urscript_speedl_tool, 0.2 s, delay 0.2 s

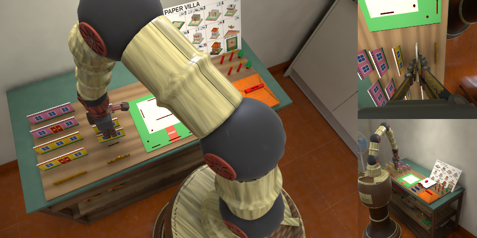R -219 864 391, -1 100 0, 36 0 -93, 3. Base. Camera 984, 5 88 47, 100 -6 0

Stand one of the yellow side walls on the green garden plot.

speedl(in_tool([0.096, -0.102, -0.057, -0.04, 0.01, 1.18]), a=5)
rq_move(255)
set_base([0.000, 0.000, 0.00])
